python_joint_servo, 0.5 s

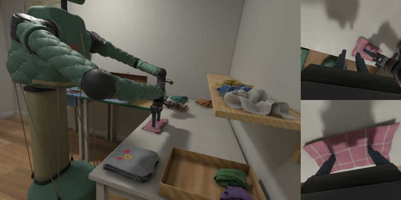R joints 69 16 -96 95 -112 81 82, 678 124 800, 0 0 -100, 0 -100 0, 100. L joints 44 70 -59 120 -105 63 63, 654 334 913, 22 -34 -92, 25 -89 39, 30. Torso joints 749. Base. Camera 931 -849 1213, -29 92 -25, 94 32 8
right.servo_j([1.212, 0.286, -1.674, 1.665, -1.947, 1.406, 1.431])
right.gripper.move(0.100)
left.servo_j([0.766, 1.222, -1.030, 2.101, -1.830, 1.092, 1.098])
left.gripper.move(0.030)
torso.move(0.749)
base.move(0.000, 0.000, 0.000)

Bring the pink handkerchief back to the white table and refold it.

right.servo_j([1.209, 0.283, -1.676, 1.659, -1.951, 1.401, 1.430])
left.servo_j([0.749, 1.247, -1.023, 2.120, -1.824, 1.057, 1.113])
